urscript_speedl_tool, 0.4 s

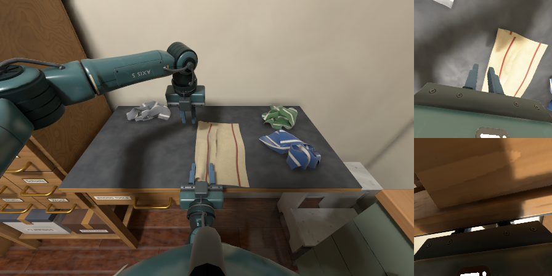R -14 416 323, 0 1 100, -100 0 0, 43. L -62 337 469, 0 98 17, 100 0 -1, 22. Base. Head 0 42. Camera 1290, 0 67 74, 100 0 0

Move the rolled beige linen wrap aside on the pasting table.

speedl(in_tool([0.002, 0.000, 0.000, 0.00, 0.00, 0.00]), a=5) # right
rq_move(195) # right
speedl(in_tool([0.000, 0.000, 0.000, 0.00, 0.00, 0.00]), a=5) # left
rq_move(204) # left
set_base([0.000, 0.000, 0.000])
set_head([0.00, 0.00])
